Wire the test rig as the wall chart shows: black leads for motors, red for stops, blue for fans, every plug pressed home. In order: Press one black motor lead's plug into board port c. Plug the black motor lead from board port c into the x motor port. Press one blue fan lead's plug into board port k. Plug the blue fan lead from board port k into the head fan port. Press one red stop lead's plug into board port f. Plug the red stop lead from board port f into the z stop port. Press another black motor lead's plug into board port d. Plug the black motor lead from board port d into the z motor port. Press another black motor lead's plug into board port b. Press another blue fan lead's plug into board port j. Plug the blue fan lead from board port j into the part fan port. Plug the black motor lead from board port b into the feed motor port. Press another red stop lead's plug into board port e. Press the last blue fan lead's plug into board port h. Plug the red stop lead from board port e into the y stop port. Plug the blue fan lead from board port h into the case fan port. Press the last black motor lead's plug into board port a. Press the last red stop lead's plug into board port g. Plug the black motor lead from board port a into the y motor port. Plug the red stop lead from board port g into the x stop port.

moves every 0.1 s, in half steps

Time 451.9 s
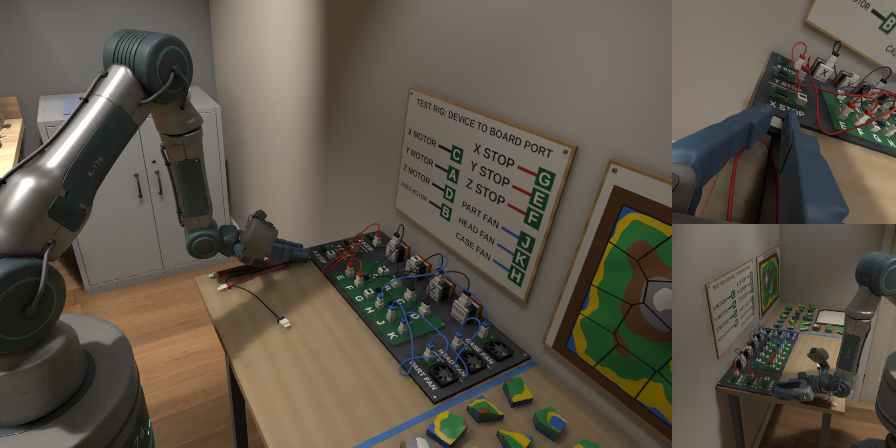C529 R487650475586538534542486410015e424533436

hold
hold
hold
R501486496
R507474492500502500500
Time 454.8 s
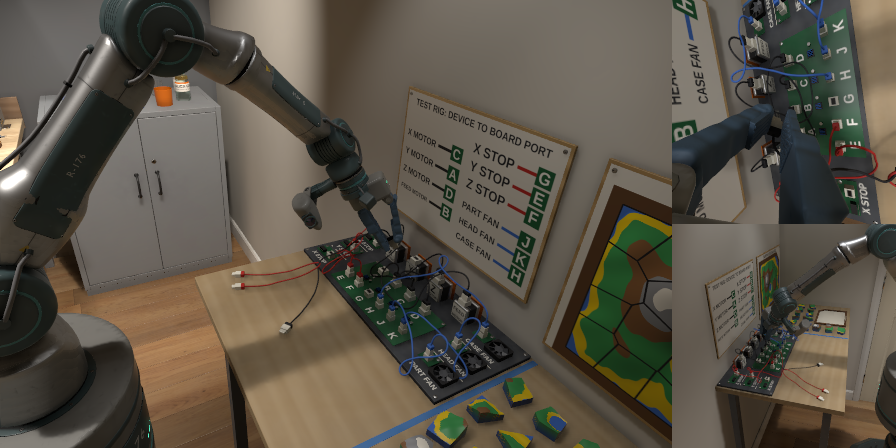C529 R533624448552585492415553502015e439515403

R494508519534538518500
R492508521534538517500
R490508524534536518500
R491510525534536517500
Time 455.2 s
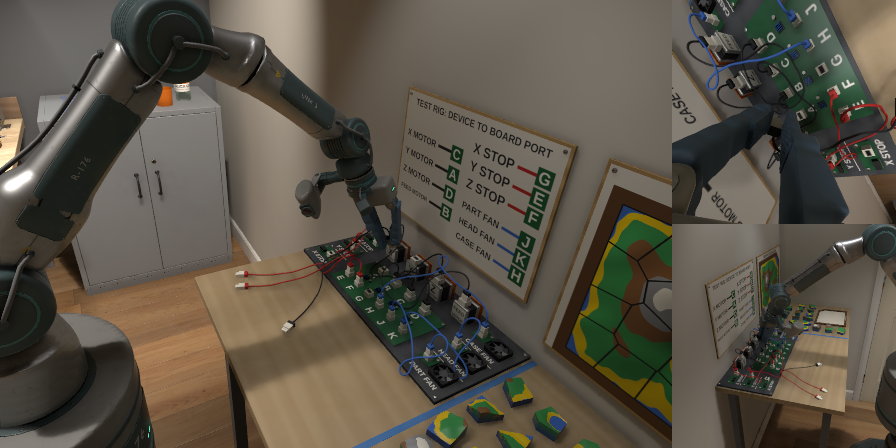C529 R532627453538592501416535541015e442517402

R490514524534538517500
R489518524532538516500
R489520522532536517500
R492524521533534516500
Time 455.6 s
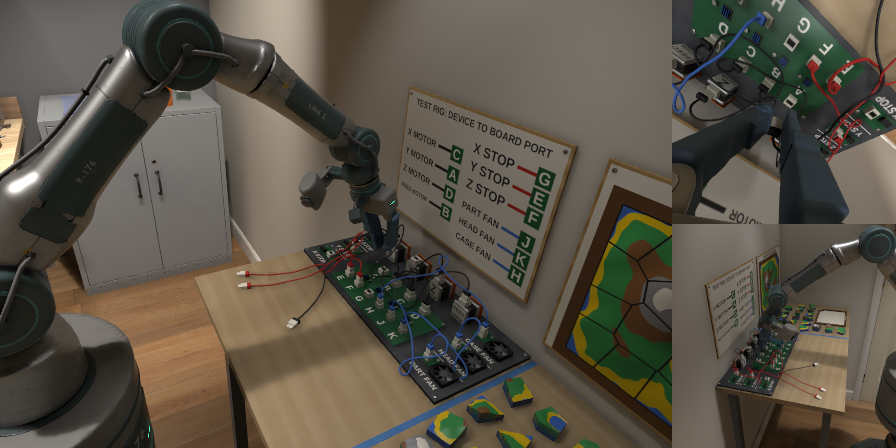C529 R530631458529595513428513568015e445519402

R494528515529530515500
R496532509522526511500
R496534505514514505500
R498534503
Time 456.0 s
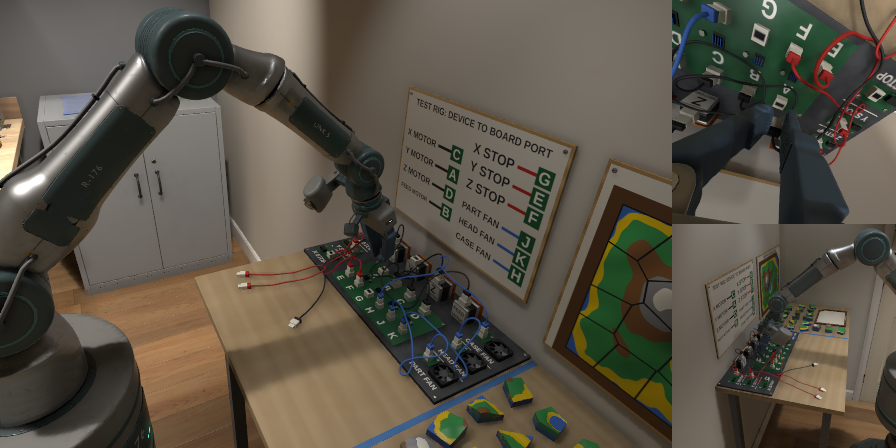C529 R530638461526594522439499579015e449522402

R498524499
R497514497500500500500
R497506497
R497504497
